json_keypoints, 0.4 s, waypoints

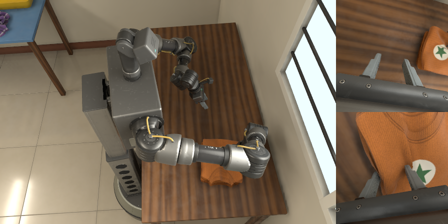R 481 -200 64, -21 3 -98, -96 21 21, 58. L 393 98 187, 42 -16 -89, -22 -97 7, 50. Base. Camera 95 -693 1427, 6 53 -85, 98 -18 -4
{"right": {"points": [506.3, -202.9, 181.1, 518.1, -207.5, 55.6, 443.4, -191.5, 72.3]}, "left": {"points": [342.8, 116.9, 294.0, 385.5, 63.6, 189.2, 400.8, 132.1, 184.2]}, "base": [0.0, 0.0, 0.000]}

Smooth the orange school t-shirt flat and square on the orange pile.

{"right": {"points": [517.9, -206.3, 181.7, 528.8, -210.4, 56.0, 454.3, -194.4, 73.3]}, "left": {"points": [342.7, 116.7, 294.0, 385.4, 63.4, 189.3, 400.7, 131.9, 184.3]}}
